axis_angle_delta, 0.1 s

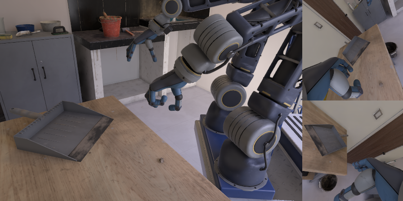R 545 -146 202, 0 0 -100, 100 0 0, 81, tips 13 -10 103, 18 89 104, 3 90 105, -11 90 102. L 458 193 173, 0 0 -100, -97 25 0, 16, tips 13 -20 90, 14 -59 91, 5 -37 63, -9 -34 55. Camera 464 690 451, 4 -89 -45, -100 -6 2

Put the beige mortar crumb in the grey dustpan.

right position: 0.0 0.1 -2.1; rotation: 0.02 -1.00 0.09 0.1
left position: -0.1 0.0 -2.1; thumb: 0.0 0.0 0.0; index: -0.1 0.0 0.0; middle: 0.0 0.0 0.0; ring: 0.0 0.0 0.0
